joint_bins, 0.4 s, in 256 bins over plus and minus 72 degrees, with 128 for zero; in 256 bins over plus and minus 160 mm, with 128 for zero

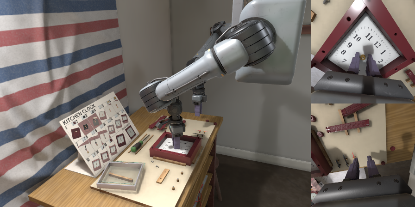R joints 84 54 -124 120 -57 -21 -27, 326 -270 117, 0 0 -100, -3 -100 0, 26. L joints 59 10 -98 84 -73 -29 16, 366 2 51, 0 0 -100, 56 -83 0, 23. Torso joints 730. Base. Camera -9 960 697, 41 -83 -37, -90 -42 -6

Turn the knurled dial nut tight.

128 128 128 128 128 128 128 71 128 128 128 128 128 128 180 1 129 128 128 128
